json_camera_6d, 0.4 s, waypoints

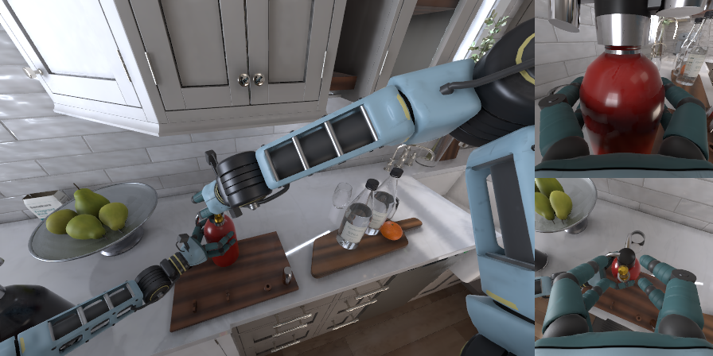R -130 56 454, -44 24 87, 79 -36 50, 40, tips 18 -28 131, 19 28 131, -19 29 131, -19 -28 131. L -158 176 603, 64 -46 61, 77 38 -52, 88, tips 19 50 132, 19 -55 131, -19 -58 131, -19 53 132. Base. Camera 663, 0 -80 -60
{"right": {"position": [-0.130, 0.056, 0.454], "rotation": [-0.430, -0.902, 0.037, 0.791, -0.356, 0.498], "gripper": 0.040, "thumb": [0.018, -0.028, 0.131], "index": [0.019, 0.028, 0.131], "middle": [-0.019, 0.029, 0.131], "ring": [-0.019, -0.028, 0.131]}, "left": {"position": [-0.158, 0.176, 0.603], "rotation": [-0.003, -0.802, -0.597, 0.767, 0.381, -0.516], "gripper": 0.088, "thumb": [0.019, 0.050, 0.132], "index": [0.019, -0.055, 0.131], "middle": [-0.019, -0.058, 0.131], "ring": [-0.019, 0.053, 0.132]}, "base": [0.000, 0.000, 0.000]}

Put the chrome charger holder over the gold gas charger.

{"right": {"position": [-0.007, 0.156, 0.488], "rotation": [-0.583, -0.683, 0.440, 0.793, -0.359, 0.493], "gripper": 0.040, "thumb": [0.018, -0.028, 0.131], "index": [0.019, 0.028, 0.131], "middle": [-0.019, 0.028, 0.131], "ring": [-0.019, -0.028, 0.131]}, "left": {"position": [-0.157, 0.176, 0.603], "rotation": [-0.001, -0.802, -0.597, 0.767, 0.383, -0.515], "gripper": 0.074, "thumb": [0.019, 0.019, 0.130], "index": [0.021, -0.008, 0.126], "middle": [-0.017, -0.016, 0.130], "ring": [-0.017, 0.013, 0.129]}, "base": [0.000, 0.000, 0.000]}
